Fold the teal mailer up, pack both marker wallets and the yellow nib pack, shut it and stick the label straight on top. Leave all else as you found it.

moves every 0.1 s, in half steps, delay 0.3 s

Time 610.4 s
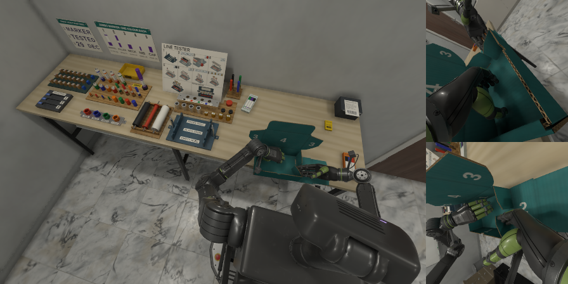C560 R608721332401500486491576564096t515488623i521606624m504607625r487606621l472605602e654716247 L575741358508596527401504517065t513494623i520415625m504414625r487413622l472411609e489718313

R506500498497504503500
hold
hold
hold
hold
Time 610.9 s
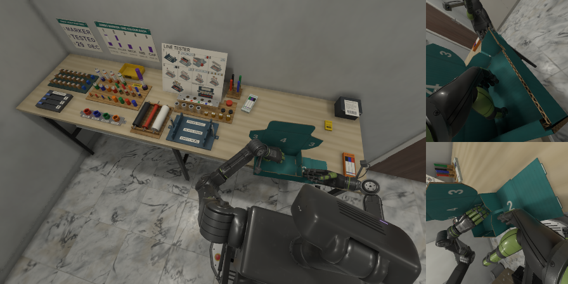C560 R615722329401490503494580560096t515488623i521606624m504607625r487606621l472605602e653717237 L575741358508596527401504517065t513495623i520415625m504414625r487413622l472411609e489718313

R500502506
R499502509
R499502509
hold
hold
hold
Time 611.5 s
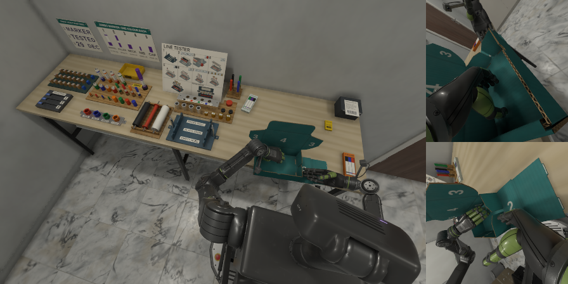C560 R615722330401490503494580560096t515488623i521606624m504607625r487606621l472605602e653717238 L575741358508596527401504517065t513494623i520415625m504414625r487413622l472411609e489718313

R520496498503500495500
R539492496505500490500
R530498508509498481500
R509506522514498471500
R499508530519498467500
R497508532519498465500
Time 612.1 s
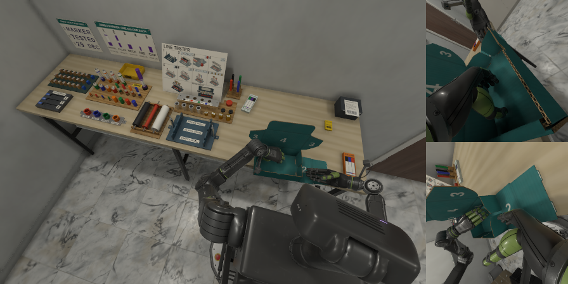C560 R619722329400493503497579562096t515488623i521606624m504607625r487606621l472605602e655715237 L575741358508596527401504517065t513494623i520415625m504414625r487413622l472411609e489718313

R497510530517500466500
R497508530519500465500
R496510528519498465500
R496510528519498465500
R496510528517500466500
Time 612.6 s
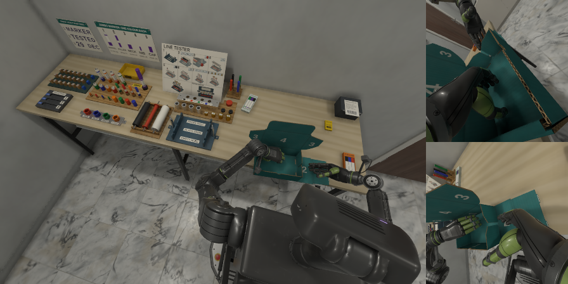C560 R621725336403523503517565574096t515488623i521606624m504607625r487606621l472605602e658713241 L575741358508596527401504517065t513494623i520415625m504414625r487413622l472411609e489718313

R494510529517500466500
R494510529519498467500
R496510528519498465500
R496512528517498466500
R494512529517500466500
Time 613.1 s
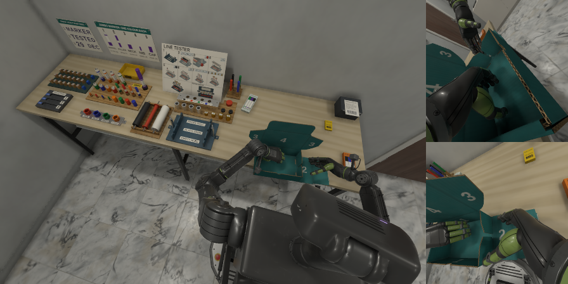C560 R620729343415552508534543584096t515488623i521606624m504607625r487606621l472605602e658713244 L575741358508596527401504517065t513494623i520415625m504414625r487413622l472411609e489718313

R494512527519500467500
R493512525517498468500
R496522520513498473500
R496526516509500483500
R497530503505500490500
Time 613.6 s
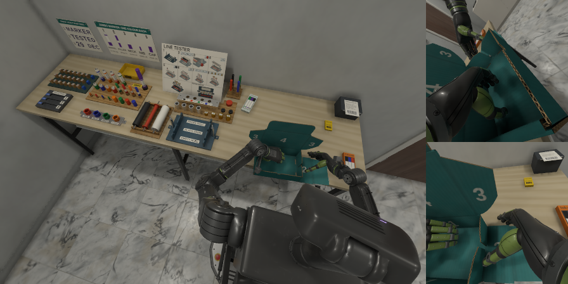C560 R620733350436575519542514590096t515488623i521606624m504607625r487606621l472605602e656714247 L575741358508596527401504517065t513494623i520415625m504414625r487413622l472411609e489718313

R498528492
R497518482
R495504478
R500494492
R505488511r500500501
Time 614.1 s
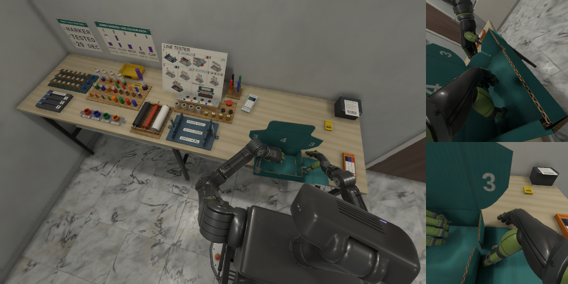C560 R619740352448582524542500591096t515488623i521606624m504607625r487606621l472605602e653717245 L575741358508596527401504517065t513494623i520415625m504414625r487413622l472411609e489718313

R513474515
R516464510
R510476505
hold
hold
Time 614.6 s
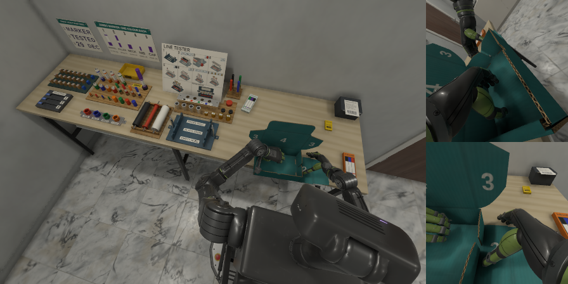C560 R620737351448582524542500591096t515488623i521606624m504607625r488607622l472605602e654716244 L575741358508596527401504517065t513494623i520415625m504414625r487413622l472411609e489718313

hold
R491516511 L495522504
R487530519 L493514504
R490532516 L493506504
R493524504 L494498502
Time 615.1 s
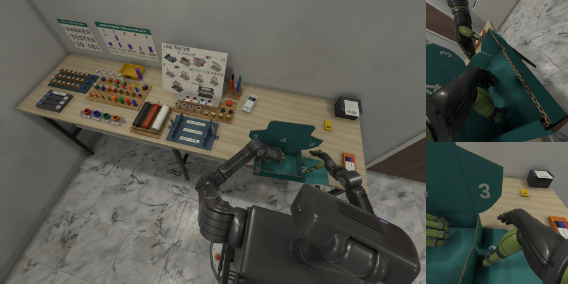C560 R622734351448582524543500590096t515488623i521606624m504607625r488607622l472605602e656715245 L575741358508596527401503517065t513494623i520415625m504414625r487413622l472411609e489718313

R495514489 L496498501
R493502477 L498498499
R493500471r499498500 L499498496499506498500t500501501m500499500
R494500475 L498498494500512500500
R495500485
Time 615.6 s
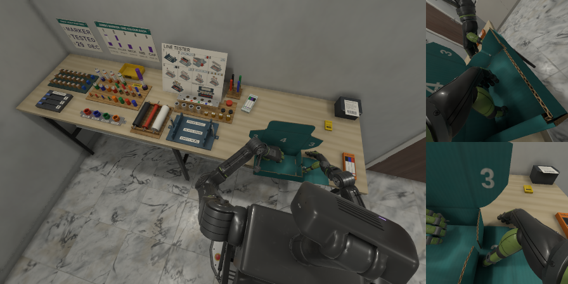C560 R620741352448582524542500591096t515488623i521606624m504607625r489609621l472605602e653717245 L575741358508596525402503517063t515492624i521414626m504414625r487413622l472411609e488718314

R499498496r498497501 L498500499
R502494506 L498508499t501500500
R506486513r498497501 L498514499
R512470511 L498522499
R515462508r501500500 L498528499t502499500
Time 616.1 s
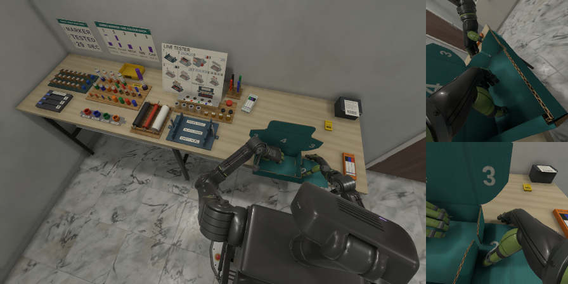C560 R619740348448582524542500591096t515488623i521606624m504607625r488607621l472605602e653717241 L575741358509596525403503522064t514493625i521414626m504414625r487413622l472411609e488717315

R509474503r501501500 L496530499
Lt504498500i500499500
R499500504 Lt504497500
Lt505497500i501498500
R502500499499500502500t500504501i500495501m500494500r500495500l500496502
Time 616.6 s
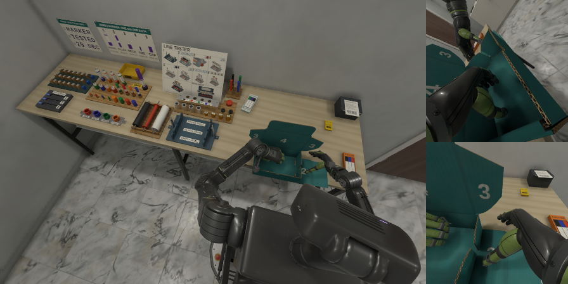C560 R622734350448582524542500591096t515488623i521606624m504607625r487606622l472605602e656715244 L575741357509596526403503522065t512495624i520415625m504414625r487413622l472411609e488717314

R514494477499502509500 L496528501t506496501
R525490453497504518500t500507501i500493501m500494500
R524490434496504526500t500506500i500495500m500494500r500496500 Lt507496501
R514494424495504533500t500510502i500495501m500497501r500495500l500497502
R508496424495506537500t500502500i500499500m500497500r500497500l500501500 Lt507495501
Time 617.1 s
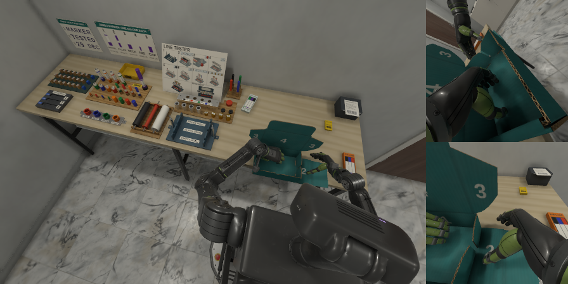C560 R624733346444579524544503590095t515492624i521601625m504602625r487602622l472601604e657714242 L575741358509596526403503522065t513494624i521414625m504414625r487413622l472411609e488717314

R505496427495506537500m500499500r500498500l500497502 Lt508495501
R504498432495504537500 Lt508494501
R502502439493504538500
R502506445493506538500 Lt509494501i501498501
R501510449495506537500
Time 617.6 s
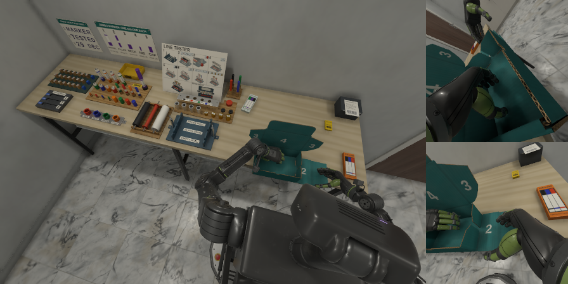C560 R627731325423559525545521587084t515498625i521597626m504597625r488597622l472599605e662705219 L575741358509596526403503522065t513494624i521414625m504414625r487413622l472411609e488717315

R501518456495506537500 Lt509493501
R503524463495506537500
R504530472495504537500 Lt509493501
R505536475493504538500
R505540475492506536500 Lt510493501
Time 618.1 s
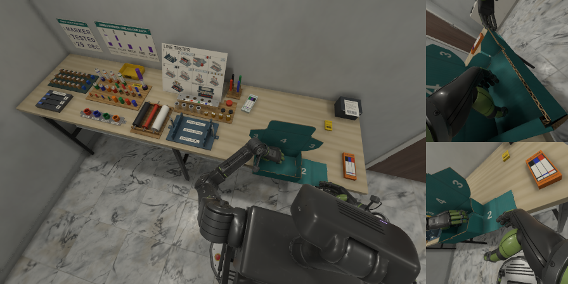C560 R627733310409530528539541583085t515497624i521597625m504597625r488597622l472597606e657701202 L575741358509596527403503523065t514494624i521414626m504414625r487413622l472411609e488717315

R504540480494506535500
R505534494495504531500
R505528511496502522500 Li500498499
R507518536497502511500 Lt510493500
R507508550499500502500
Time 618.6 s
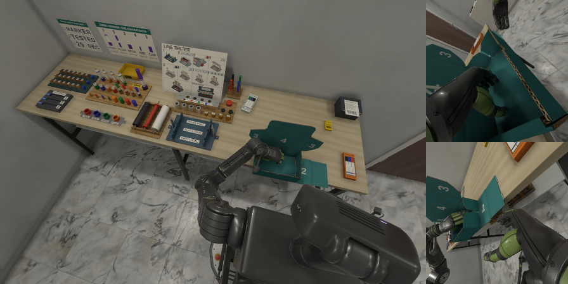C560 R628742303405499532526556579085t515497624i521597625m504597625r488597622l472597606e646708199 L575741358509596527403503522064t514493625i521414626m504414625r487413622l472411609e488717315

R506490540505502496500 Lt511493500
R500478521512504492500
R495478506521504487500
R496482499529506485500 Li500499501
R494486500531506484500i500499500
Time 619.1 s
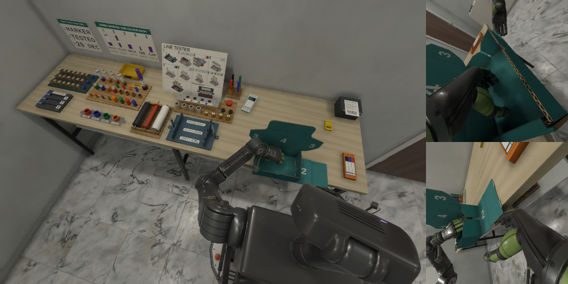C560 R630743311406492533523556579085t515497624i521597625m504597625r488597622l472597606e645714207 L575741358508596527403502522065t514493624i521413625m504414625r487413622l472411609e488717315

R492486500533506484500i501499500 Lt511492500i500500501
R492486500533506484500
R492488502533506484500
R491490505533506484500i501498500
R491490505533506484500
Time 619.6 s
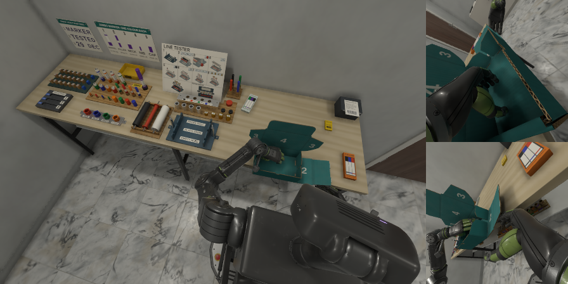C560 R628739311407496537534528590085t515497624i521597625m504597625r488597622l472597606e635718205 L575741358509596527403503523065t514493624i521413626m504414625r487413622l472411609e488717315

R491492505533506484500
R490494507531506484500 Li499500500
R490494509531506484500 Lt512492500
R488494510533506484500i501499501e481512519 Li499501500
R489494512533506484500e492508515
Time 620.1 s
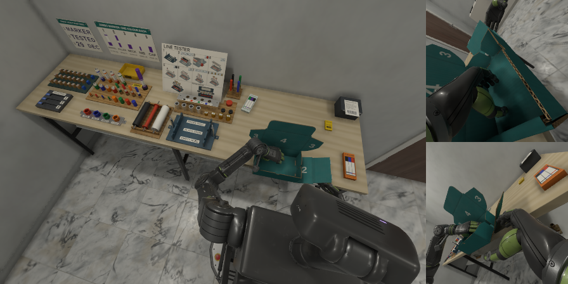C560 R626736312409498541541494591084t515497624i521596625m504597625r488597622l472597606e623724208 L574741358509596527403503523065t514493624i521413626m504414625r487413622l472411609e488717315

R489494512531506484500e497508518 Li500501500
R488492514531506484500i501500500e496508520
R484492515533506484500e489510526 Li500501500
R482492516533506484500i501501500 Li500502500
R480488517531504484500
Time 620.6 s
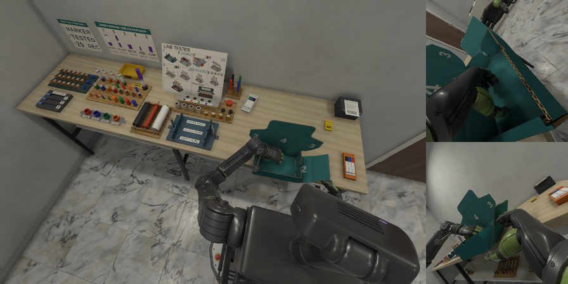C560 R623734314411498546543461581084t515497624i521595626m504597625r488597622l472597606e617727213 L575741358509596527403502523065t514493624i521413625m504414625r487413622l472411609e488717315

R470480518520502490500i501501500 Lt512491500
R459474517507502496500e486500494
R450472515e494496481 Li500502500
R451476517500500500500i501501499e488498487 Lt513491500
R464484526e489502505 Li500503500
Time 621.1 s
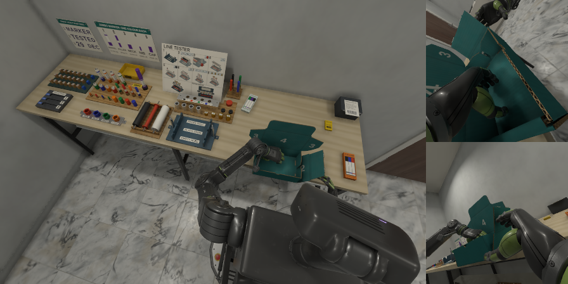C560 R616730318413497550540437566084t515497624i521595626m504597625r488597622l472597606e612729220 L575741358508596527403502523065t515493624i521413625m504414625r487413622l472411609e488717315

R480490536i500501499e507504517
R488494541e521504521 Lt513491500
R490498543i499501500e518506526 L498530499495500497500
R493498544 Li501504500
R496498541
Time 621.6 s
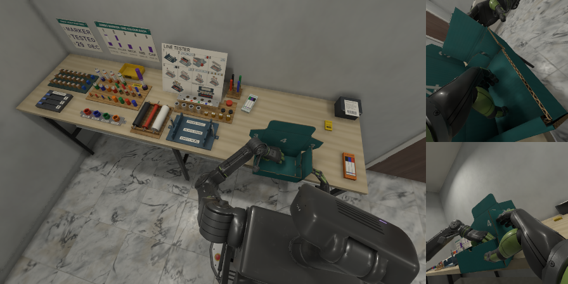C560 R607725324413497550540436566085t515497624i522597625m504597625r488597622l472597606e611729219 L574741358508596527403502523065t515493624i521413625m504414625r487413622l472411609e488717315

R497498526i499499501
Li500503501
hold
Rt499501500
R499500504499500498500i500498500 L499530496
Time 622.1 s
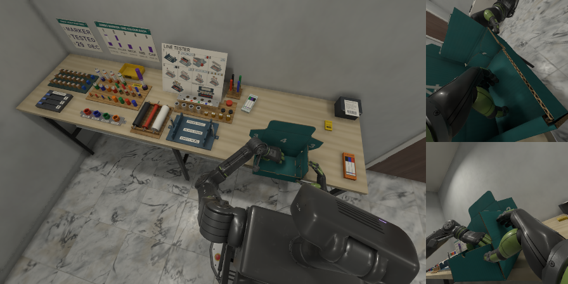C560 R605724333413497550540437566086t516497624i521598625m504597625r488597622l472597606e614731226 L575741358508596527403502523064t516493624i521414625m504414625r487413622l472411609e488717315

R495494506497500484500e526494490 Li500503500
R490486507493498471500t499501500 Lt511490501
R487484506491498465500
R485486507491500463500i501500500 L497530497
R486488509491500463500t499503501
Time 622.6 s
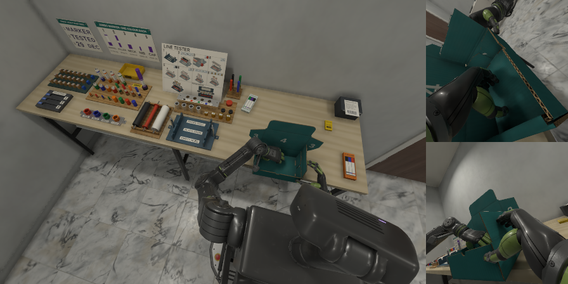C560 R605724333413505550535434567086t515496624i520596626m504597625r488597622l472597606e616730225 L575741358509596527403503523064t516493624i521414626m504414625r487413622l472411609e488717315

R484490509493500462500e564480491
R481492508493500464500 Li500502500
R481494508491500465500t499504501
R480496508491500463500t499504501 Lt511489499
R480500508491498463500t500505501i501500500m500499501 Li500501500
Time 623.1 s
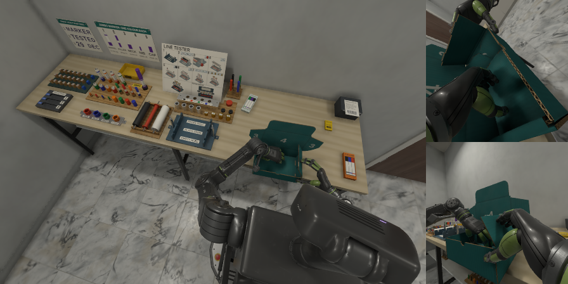C560 R602722334421538548511432572087t515495624i521596625m504597625r488597622l472597606e631726221 L575741358508596527403502523064t515493625i521415626m504414625r487413622l472411609e488717315

R481500508491498463500t500503500r500496500l500497501e558470524
R481502508491500463500t500506501i500497500m500498500r500494500l500495502e524490524 Lt510489500
R484504509491500465500t500510502i499495501m500497500e495508525
R486508509491500463500e482518529
R486510509491500463500t500507501r500498500l500499501
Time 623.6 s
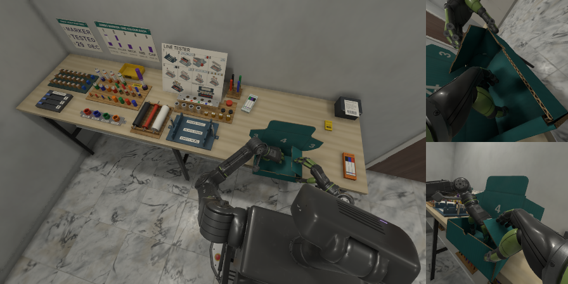C560 R598722334439566543488438578085t515496624i522596625m504597626r488595622l472595607e650717223 L575741358509596527403502523064t516493624i521414625m504414625r487413622l472411609e488717315

R486512509491500463500
R486514509491500463500t500506500m500498500 Li501502500
R488516510491500463500t499505500m500499500
R490520509491500463500t499503500
R492522507491500463500t498501500i501501500
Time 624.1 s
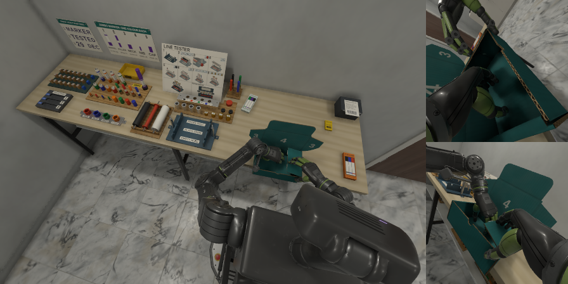C560 R595724335466586538469452582078t516501626i520592626m504594626r488590622l473591608e647721231 L575741358508596527403502523064t515493624i521414625m504414625r487413622l472411609e488717315

R494524506490500461500t498499500m500501500
R495526506489500464500t498498500i501502500
R499526504490494467500t498498500
R502524499490488474500t498498499i500501499
R508518493487478485500t498501500
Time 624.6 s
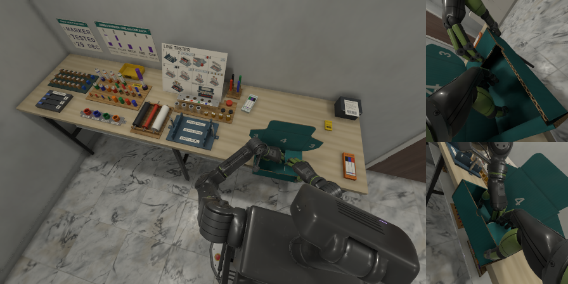C560 R594729335498595531456472585078t517501625i521592626m504594625r488590622l473591609e642724242 L574741358508596527403502523064t515493624i521413625m504414625r487413622l472411609e488717315

R514512490486468496500t499505500i500498500m501498500 Li500503501
R519506492485464500500t500504500i500501500m501499500r500507500l499507497
R520504498486464502500t499501500i500499500m500498500r500498500l500501500
R522502504486466502500t497498500r500501500l500499500e536472520
R523502506486466502500t498498500i500499500r500501500e527474525
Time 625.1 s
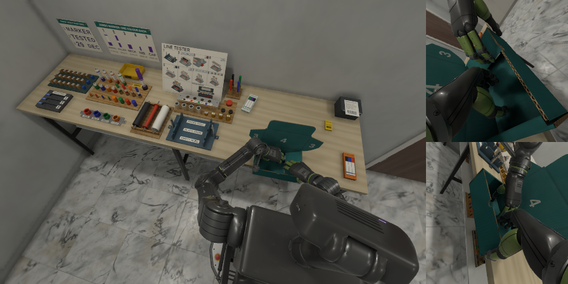C560 R596734333509597523436488576078t517501625i521592626m504595625r487591622l473591609e647721248 L574741358508596527403502523064t515492624i521413625m504414625r487413622l472411609e488717315

R522500510485464500500t500496499i500504500m500501500r500504500l499506498
R521500514485464500500r500504500l500506498
R519498519486466502500i500504499 Li501503500
R518498526486466502500i500502500m500499500r500501500l500502499
R516498531485464500500
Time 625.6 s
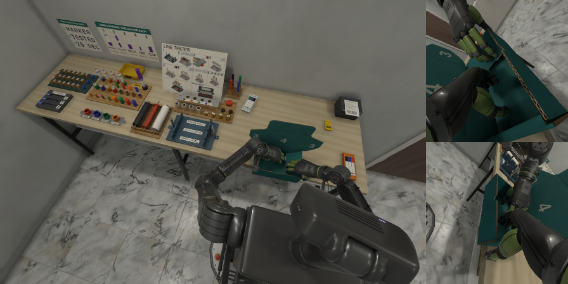C560 R601734334502599512415496552083t515499625i521595626m504597625r487596622l472594607e656712255 L574741358509596527403503523064t515493624i521414626m504414625r487413622l472411609e488717315

R514500533489468499500t500502500i500498500m500499500r500495500l500497501 Li500503499
R510504526503480497500t500508501i499494501m500497501r500494500l500497501 Lt509490500
R508508519517494495500t500509501i499493501 Lt509490501
R505510515525500492500t500508501m500497500l499501500
R503508516525502494500i500495500r500498500
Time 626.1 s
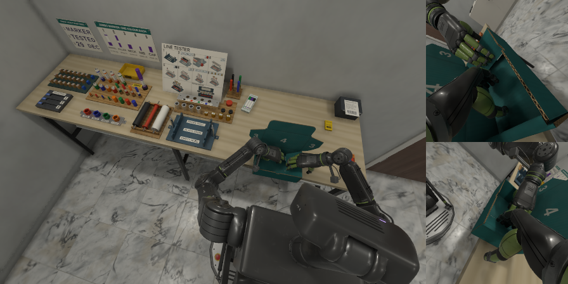C560 R605734340500600502403499523085t515498624i522598625m504598625r487595622l473593608e657706270 L574741358508596527403502523063t516492624i521415625m504414625r487413622l472411609e488717315

R503510516525502494500t500503500i500495500m500498500l499501500
R503510518525500494500t500502500i500495500m500498500r500498500 Lt509491500i500500501
R503510516525500492500t500503499i500495500m500498500r500498500l500498501
R505512515525502492500m500498500r500497500
R505512515525500494500t500503500i499495501m500497500r500497500l500497501 Li501499501
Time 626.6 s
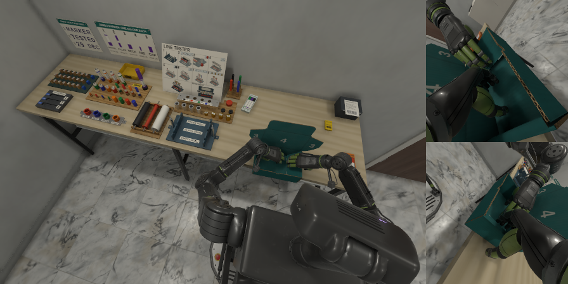C560 R606736345505597524402499522071t515508625i521593625m504594625r487590622l472592608e657708266 L574741358508596527403501522063t515492625i521415625m504414625r487413622l472411609e489717315

R505512517525500494500t500504500i499493500m500495500r500495500l500496500 Lt508491500
R503510518525500494500t500504500l500496500 Lt508492500i501498500
R503510516524500495500i500494500m500497500r500497500
R503508510513500496500t500504500i500494500m500496500r500496500l500497500
Rt500504500i500494500r500496500l500497500 Li500498500
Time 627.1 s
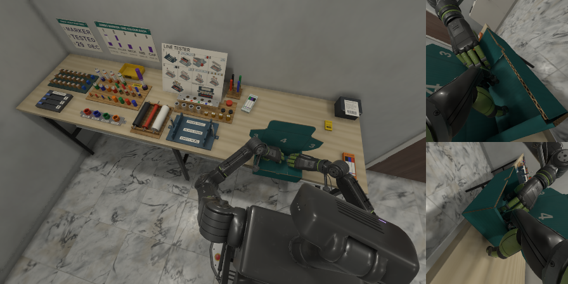C560 R607738350510588547402499522062t515513625i521588625m504589625r488585622l473586610e657711259 L574741358509596527403502523062t515492625i521416626m504414625r487413622l472411609e488717315

Rt500504500i500494500m500496500r500496500l500496500
Rt500504499i500494500m500496500r500496500l500496500 Lt507493500i500497500
Rt500504499i500493500m500496500l500497500 Li501497500
Rt500504500i500493500m500496500r500497500l500497500
Rt500505499i500492499m500496499r500497500l500497500
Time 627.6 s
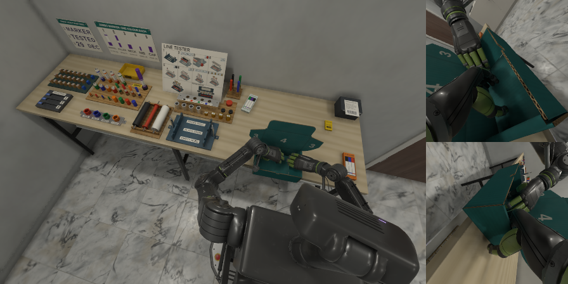C560 R607739351512583554402500522051t515518625i521584625m505584625r488580622l473581609e657712256 L574741358508596527403502522062t515492624i521415626m504414625r487413622l472411609e488717315

Rt500506499i500492499m500496499r500497500l500497500 Li501496500
Rt500507498i500491499m500496499r500496500l500497500
Rt500507499i500492499m500497500l500497500 Lt507494500
Rt500506499i500491499m500496500r500497500l500497500
Rt500506499i499492499m500496500r500497500l500497500
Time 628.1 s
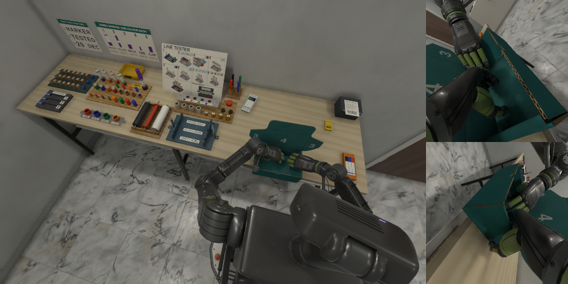C560 R607740351512583554402500522037t516526623i521578625m505578625r488575622l473577609e657712256 L574741358509596527403502522062t515492624i521415625m504414625r487413622l472411609e488717315

Rt500503500r500497500l500497500 Li501495500
Rr500497500l500497500
Rt501508498i500492499m499497500
Rt501511497i500491499 Lt506495501
Rt501512496i500490498
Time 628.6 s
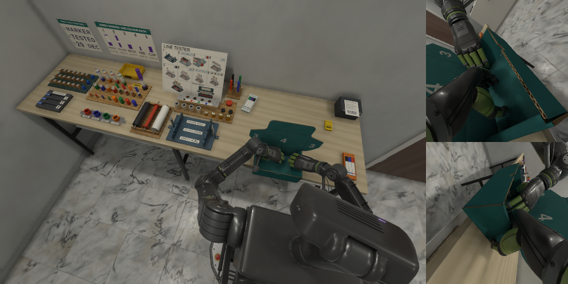C560 R607739351512583554402500522027t515531623i521572625m505572624r488569622l473571609e657712256 L574741358509596527403503522063t515492624i521415625m504414625r487413622l472411609e488717315

R501500502t501514496i500487498m500496499r500498500l500497500 Li501494499
Rt501515495i500486497
Rt501516495m501495499r500498500
Rt501518494i499485497r500498500l500498500 Lt507494501i500499500
Rt501519493i499484496m500495499r500498500 Li500500501
Rt502520493r500498500 Li500501501
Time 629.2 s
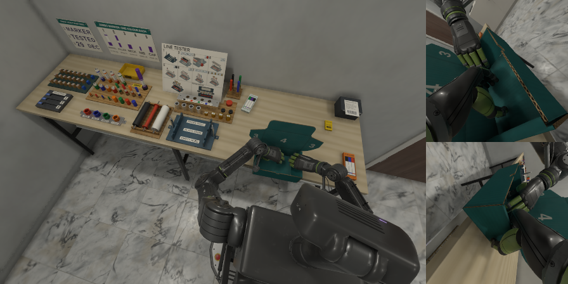C560 R608739351512583554402500522022t516533622i521571625m504569624r488567622l473568609e657712256 L575741358508596527403502522066t514493624i522410625m504414625r487413622l472411609e488717315

Rt502522492i500483496m500494499r500498500l500499500
Rt502523491i500482495l500499500 Li500501500
Rt502525490i500481495m500493498r500495498l500498500 Li500502500
Rt502526489i499481495
Rt503527488i499480494
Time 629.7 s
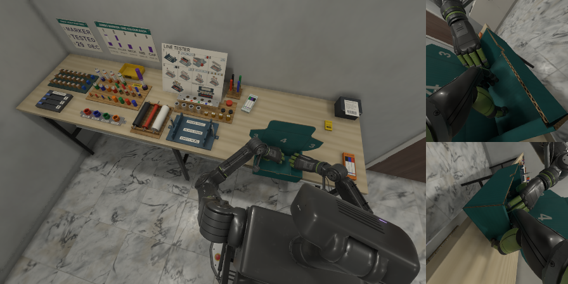C560 R608739351512583554402500522021t516533623i521570625m504568625r488565622l473566609e657712256 L575741358508596527403502522066t514493624i521411625m504414625r487413622l472411609e488717315

Rt503528487m501494498 Lt508493501i500503501
Rt503529487i499482494m501494498l500499500 Lt508492501
Rt503529487 Li500503500
Rt503529487i499484495m500495499l500498500 Li500503500
Rt503528486m500495499r500498500l500498500 Lt508491500
